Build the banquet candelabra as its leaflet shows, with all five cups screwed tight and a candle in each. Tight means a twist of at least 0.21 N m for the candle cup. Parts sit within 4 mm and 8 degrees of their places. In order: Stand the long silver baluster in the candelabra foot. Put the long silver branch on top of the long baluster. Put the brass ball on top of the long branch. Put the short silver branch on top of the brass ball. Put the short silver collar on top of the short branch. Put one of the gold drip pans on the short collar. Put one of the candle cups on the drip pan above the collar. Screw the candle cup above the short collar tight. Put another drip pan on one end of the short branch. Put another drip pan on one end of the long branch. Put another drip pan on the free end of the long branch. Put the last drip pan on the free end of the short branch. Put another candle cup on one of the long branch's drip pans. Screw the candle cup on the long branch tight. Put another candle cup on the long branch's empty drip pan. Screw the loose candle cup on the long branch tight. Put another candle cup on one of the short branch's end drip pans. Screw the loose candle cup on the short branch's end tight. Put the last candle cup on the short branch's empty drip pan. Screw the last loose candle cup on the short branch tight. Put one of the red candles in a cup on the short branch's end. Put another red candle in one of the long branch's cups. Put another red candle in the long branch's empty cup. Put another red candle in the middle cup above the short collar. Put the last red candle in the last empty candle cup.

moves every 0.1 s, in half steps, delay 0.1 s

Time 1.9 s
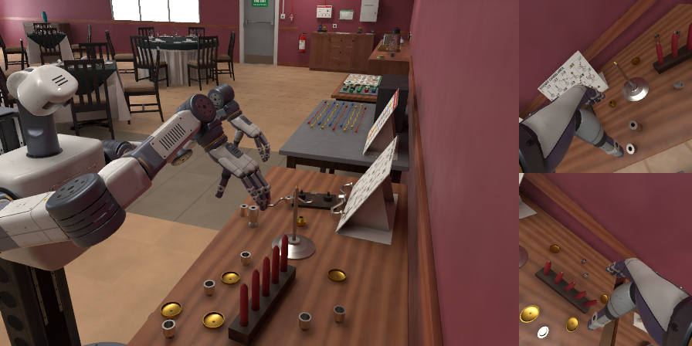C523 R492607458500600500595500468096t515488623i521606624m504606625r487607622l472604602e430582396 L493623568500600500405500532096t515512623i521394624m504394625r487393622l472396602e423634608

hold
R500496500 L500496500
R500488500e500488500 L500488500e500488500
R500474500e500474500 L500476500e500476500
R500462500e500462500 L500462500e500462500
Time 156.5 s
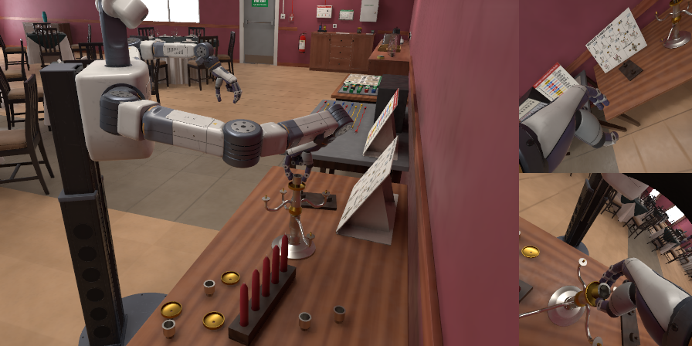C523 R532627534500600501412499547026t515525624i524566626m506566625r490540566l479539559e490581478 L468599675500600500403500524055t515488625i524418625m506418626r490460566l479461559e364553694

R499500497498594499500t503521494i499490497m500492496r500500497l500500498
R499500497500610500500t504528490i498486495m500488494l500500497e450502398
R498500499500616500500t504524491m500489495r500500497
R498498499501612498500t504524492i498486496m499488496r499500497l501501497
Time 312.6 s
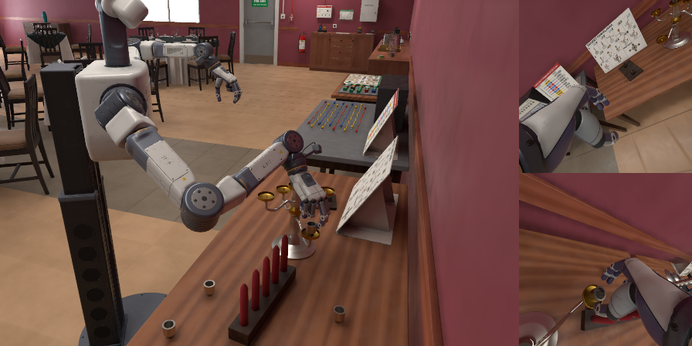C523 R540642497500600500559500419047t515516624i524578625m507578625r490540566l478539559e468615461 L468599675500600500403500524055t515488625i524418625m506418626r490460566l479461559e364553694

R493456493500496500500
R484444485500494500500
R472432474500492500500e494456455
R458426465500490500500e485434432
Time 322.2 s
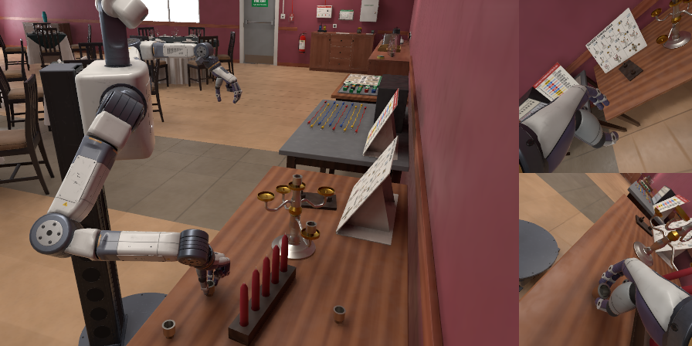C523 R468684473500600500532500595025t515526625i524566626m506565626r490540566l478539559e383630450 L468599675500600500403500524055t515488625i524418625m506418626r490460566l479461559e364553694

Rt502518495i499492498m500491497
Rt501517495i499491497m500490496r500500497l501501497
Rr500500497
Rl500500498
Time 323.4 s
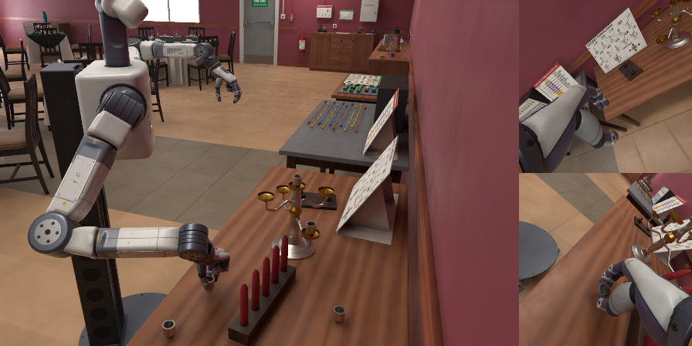C523 R468679473500600500532501595022t515528624i524566625m506564626r490542556l478541551e383629449 L468599675500600500403500524055t515488625i524418625m506418626r490460566l479461559e364553694

Rr499502499
hold
hold
R494484506
R488468511500496500500
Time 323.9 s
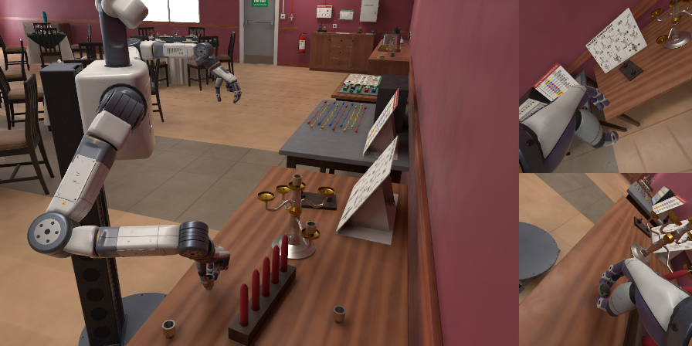C523 R468678473499600500532501595022t515528624i523566625m506564626r489543556l478542551e383629449 L468599675500600500403500524055t515488625i524418625m506418626r490460566l479461559e364553694

R486452524500492500500
R492440541500490500500
R502432559500488500500
R514426574500486500500
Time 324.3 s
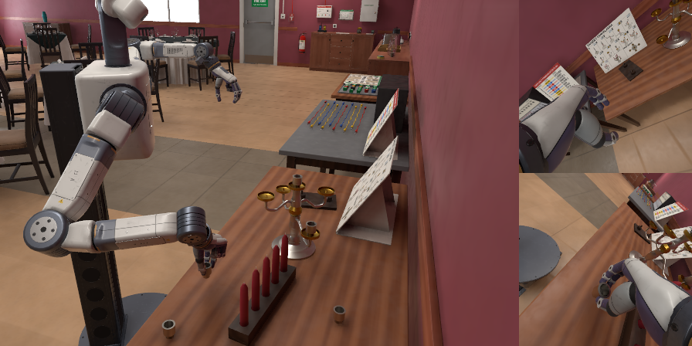C523 R466668480500600499527501596022t515528624i523566625m506564626r489543556l478542551e384626446 L468599675500600500403500524055t515488625i524418625m506418626r490460566l479461559e364553694

R524428583502482501500
R532432589502478501500
R539438590502474501500t500516496e622504482
R541442590502472501500e633504495
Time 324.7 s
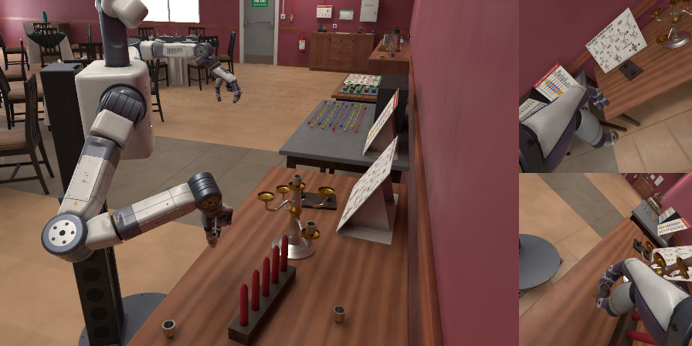C523 R471653498500600499513501599022t515528624i523566625m506564626r489543556l478542551e405627441 L468599675500600500403500524055t515488625i524418625m506418626r490460566l479461559e364553694

R544446589500468500500e643502508
R547450591501466498500e649504529
R551452594503464499500e648508552
R554454593502464501500e642508575
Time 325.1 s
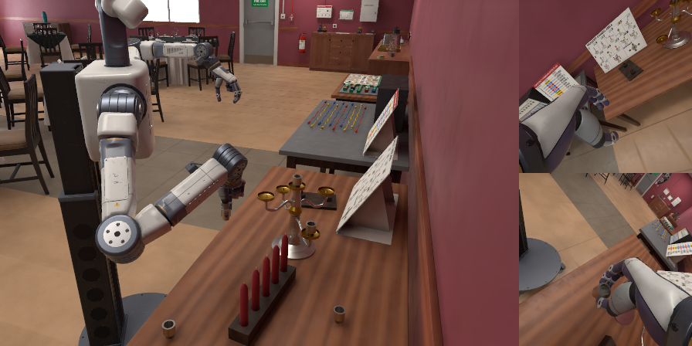C523 R480642516500600499489501599022t515528624i523566625m506564626r489543556l478542551e435627447 L468599675500600500403500524055t515488625i524418625m506418626r490460566l479461559e364553694

R558456594502462501500e637492579
R558460594503464499500e628474575
R561464593501466498500e618458571
R563468592501468498500e605458581
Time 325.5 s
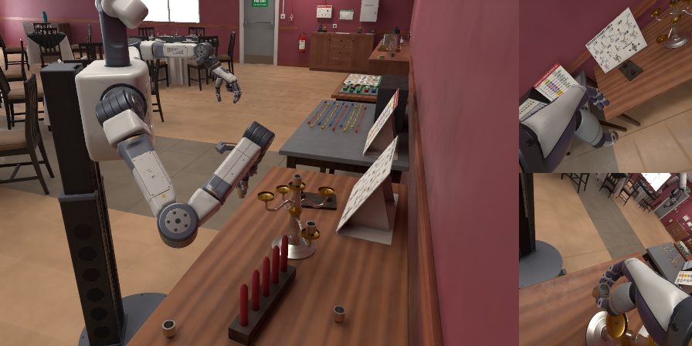C523 R492634536499600499463500593022t515528624i523566625m506564626r489543556l478542551e463623463 L468599675500600500403500524055t515488625i524418625m506418626r490460566l479461559e364553694

R565474591503472499500e592452582
R569480591503474499500e580454589
R574486587501478498500
R575496586501480498500
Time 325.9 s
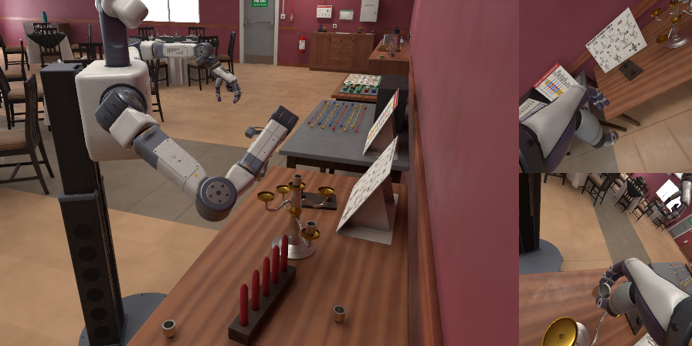C523 R506629555499600500445500584022t515528624i523566625m506564626r489543556l478542551e480614482 L468599675500600500403500524055t515488625i524418625m506418626r490460566l479461559e364553694

R572510572501484498500
R567524554501488498500
R556534532501492498500
R542538513501494498500
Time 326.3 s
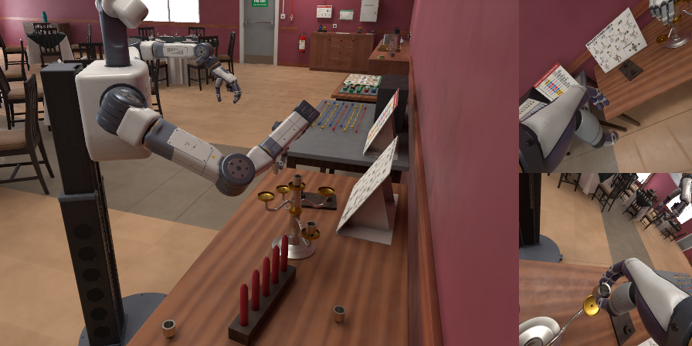C523 R521632569499600500436500577022t515528624i523566625m506564626r489543556l478542551e487607499 L468599675500600500403500524055t515488625i524418625m506418626r490460566l479461559e364553694

R525534502
R510526499
R501514498
hold
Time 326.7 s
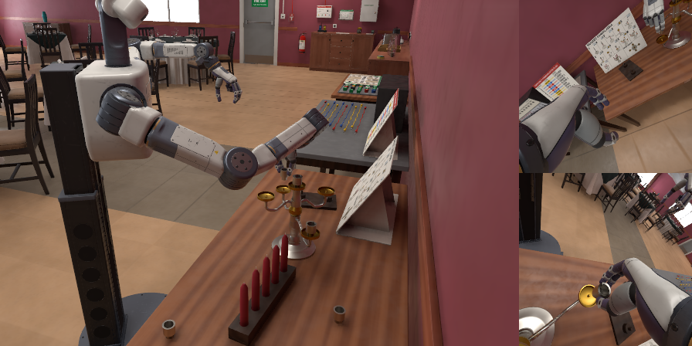C523 R525638570499600500435500576022t515528624i523566625m506564626r489543556l478542551e487608501 L468599675500600500403500524055t515488625i524418625m506418626r490460566l479461559e364553694

R500500500
hold
hold
R497512501
R496526502
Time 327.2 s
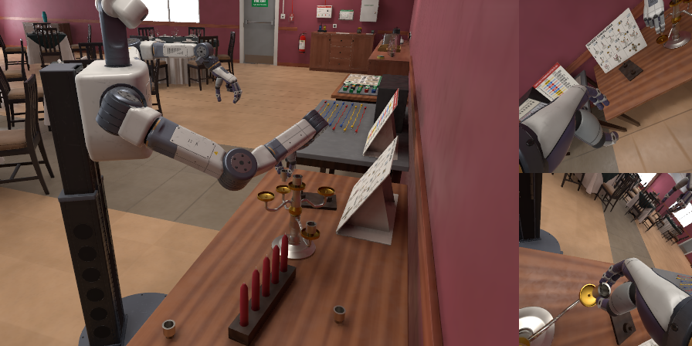C523 R525639570500600500435500576022t515528624i523566625m506564626r489543556l478542551e486608501 L468599675500600500403500524055t515488625i524418625m506418626r490460566l479461559e364553694

R497534501
R497532501
R500526500
R500516500
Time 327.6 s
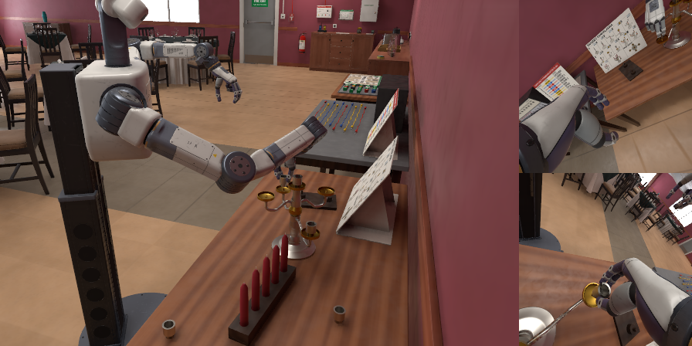C523 R525645570500600500435500576022t515528624i523566625m506564626r489543556l478542551e485611501 L468599675500600500403500524055t515488625i524418625m506418626r490460566l479461559e364553694

R500510500
R500508500
R500506500
hold
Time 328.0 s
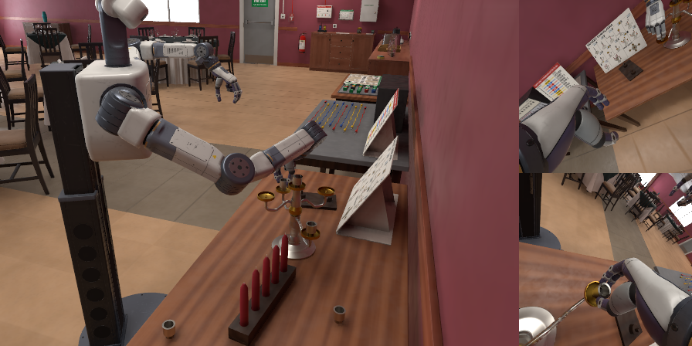C523 R525647570500600500435500576022t514528624i523565625m506564625r489543556l478542551e485611501 L468599675500600500403500524055t515488625i524418625m506418626r490460566l479461559e364553694

hold
R500504500500520500500
R500504500500546500500
R499504497500574500500
R501504498500594500500
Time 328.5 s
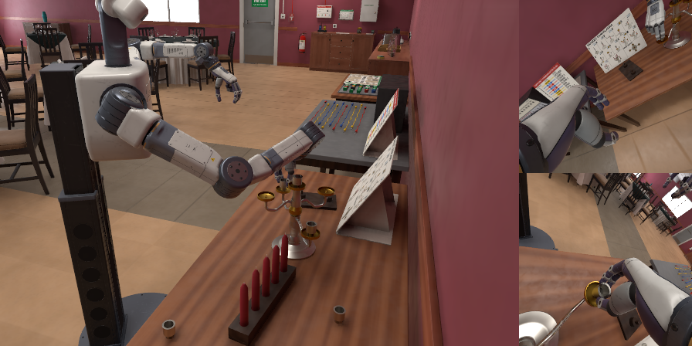C523 R525647570500600500452500588022t514527624i523565625m506564625r489543556l478542551e481616495 L468599675500600500403500524055t515488625i524418625m506418626r490460566l479461559e364553694

R500504500500606500500
R500504500500608500500
R500504500500608500500
R500504500500608500500
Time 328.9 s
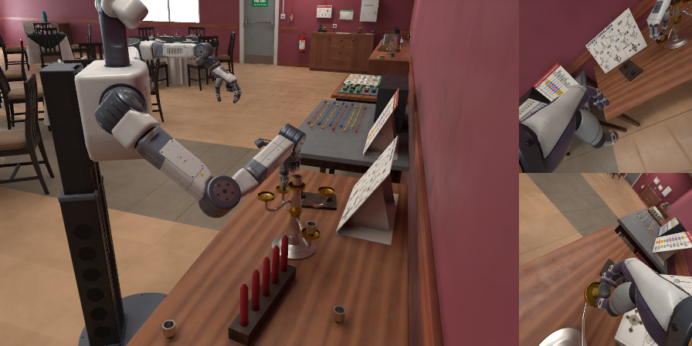C523 R525647570500600499524501597022t513528624i523565625m506564625r489543556l478542551e473625485 L468599675500600500403500524055t515488625i524418625m506418626r490460566l479461559e364553694

R500504500500610500500
R500504500501608498500
R500504500501608498500t504517495
R500502500500610500500
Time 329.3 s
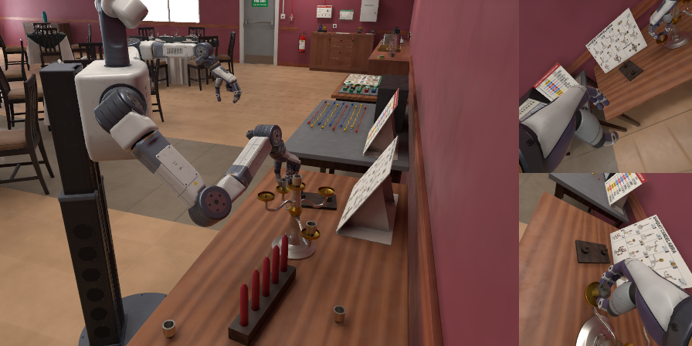C523 R525648570500600500585500553022t513528624i523565625m506563625r489543556l478542551e467632491 L468599675500600500403500524055t515488625i524418625m506418626r490460566l479461559e364553694

R502504501499608502500e503508579
R502504501498604499500e510494579
R502502501498586499500
R502502501498564499500
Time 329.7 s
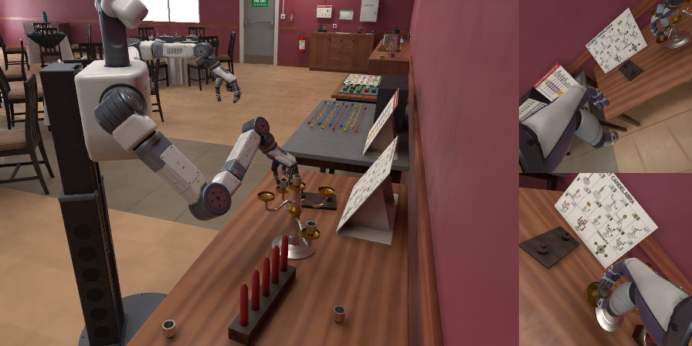C523 R525648570500600501598500481022t513527624i523565625m506563625r489543556l478542551e467633507 L468599675500600500403500524055t515488625i524418625m506418626r490460566l479461559e364553694

R502498501498538499500
R502494501
R502494501
R502494501500500500500
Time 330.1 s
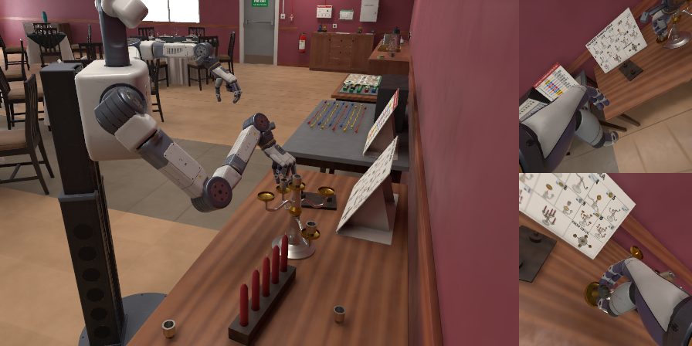C523 R525647570500600500591500459022t513527624i523565625m506563625r489543556l478542551e467633512 L468599675500600500403500524055t515488625i524418625m506418626r490460566l479461559e364553694

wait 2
Rt502509498i499496499m500496498
Rt500501500i500500501m500499500
Rt500498500i500502500m500502500
R502496501t500496500i500504500m500504500
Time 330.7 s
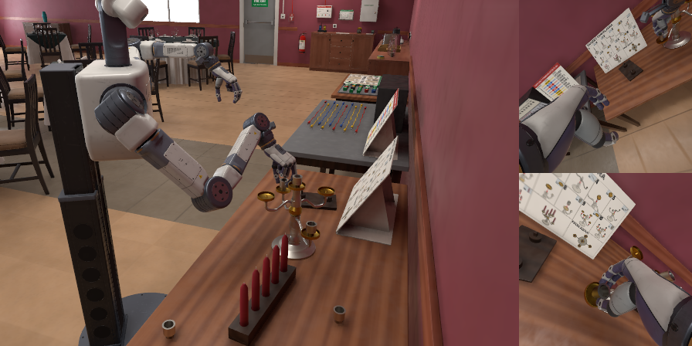C523 R525647570500600500591500459025t513525625i523566626m506564626r489543556l478542551e467632512 L468599675500600500403500524055t515488625i524418625m506418626r490460566l479461559e364553694

Rt501495499i500507499m500509499r500499502l500499501
Rt502496500i500505500r501496504l501497503
Rt502498500m500504500r500499505l501498505
Rt501500500r500499503
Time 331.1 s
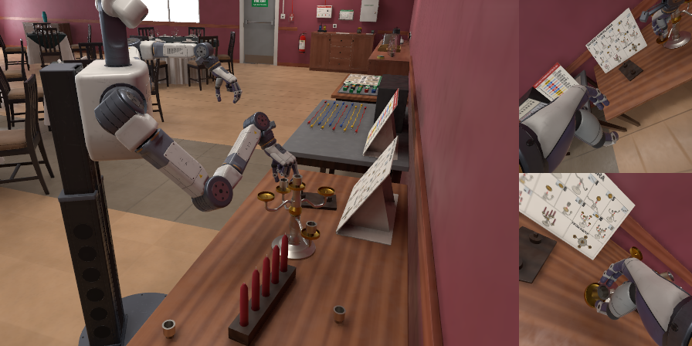C523 R525647570500600500591500459037t514520624i523572625m506572625r490540559l478539554e468632512 L468599675500600500403500524055t515488625i524418625m506418626r490460566l479461559e364553694

R500500500500488500500t501501500m501500500r500501505l500500502
R500502500500466500500l500500502
R500502500500438500500e505500438
R499504497499412502500r500500502l501500502
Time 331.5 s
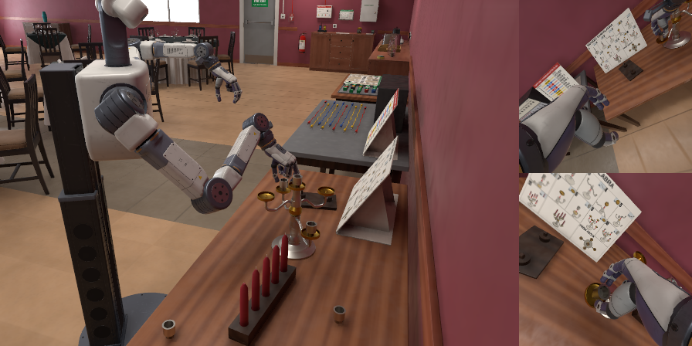C523 R525647570500600500598500482036t515521624i523572625m507572625r490541564l478539557e468632505 L468599675500600500403500524055t515488625i524418625m506418626r490460566l479461559e364553694

R499502497500396500500
R498502499502390501500r500499501l500500502
R500500500502388501500r500499501l500500502
R500500500502388501500
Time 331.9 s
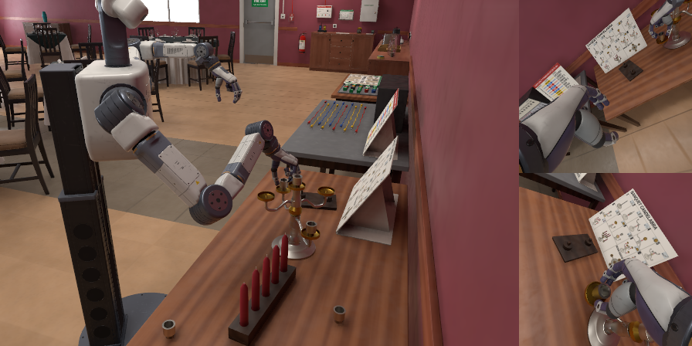C523 R525647570500600499583501555036t515521624i523572625m507572625r490541566l478539559e470629488 L468599675500600500403500524055t515488625i524418625m506418626r490460566l479461559e364553694

R501500498502388501500
R501502498503388502500
R503500499503390502500
R502500501502390501500
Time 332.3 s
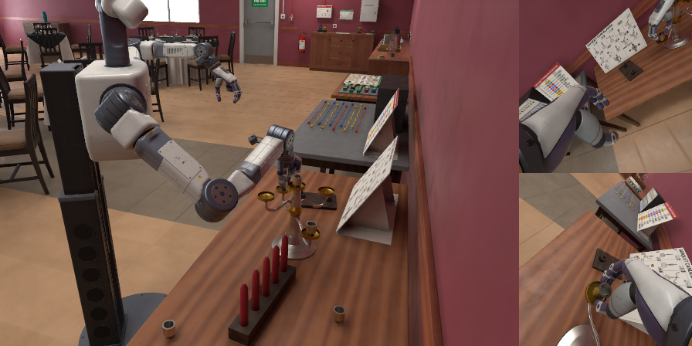C523 R525648570500600499518501598036t515521624i523572625m507572625r490540566l479539560e476620483 L468599675500600500403500524055t515488625i524418625m506418626r490460566l479461559e364553694

R502500501502390501500
R499500502502388501500
R501498503502386501500
R499498502502388501500
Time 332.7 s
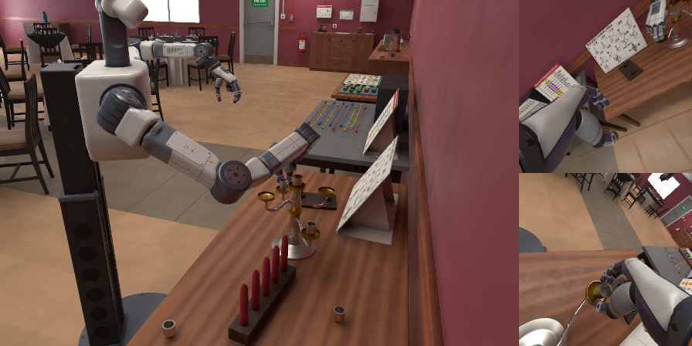C523 R525648570500600500442500581036t515521624i523572625m507572625r490540566l479539560e485610497 L468599675500600500403500524055t515488625i524418625m506418626r490460566l479461559e364553694

R499498502499402502500t500505500i500496500m500495500e537426582
R500498500499422502500e529428565
Ri500496500e517450528
R501500498500510500500t500504500i500496500m500496500
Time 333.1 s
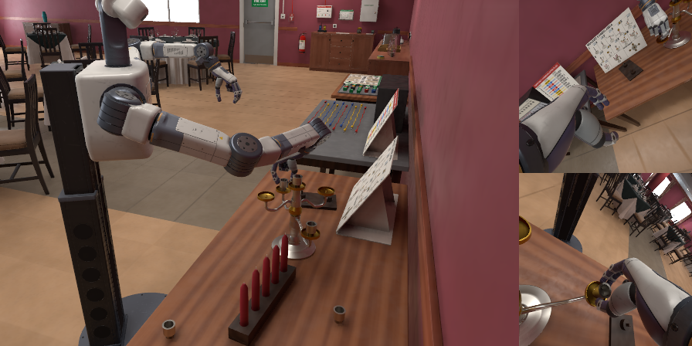C523 R525648570500600500408500539028t515525624i523568625m507568625r490540566l479539560e491598510 L468599675500600500403500524055t515488625i524418625m506418626r490460566l479461559e364553694

R501502498498556499500i500499500m500499500e494516436
R499502497500588500500t501514496i499494498m499494497r500500498l500500498
R499500497500606500500t503526491i498488496m499489495r500500497l501500497
R501500498500612500500t504528489i498486495m499487494
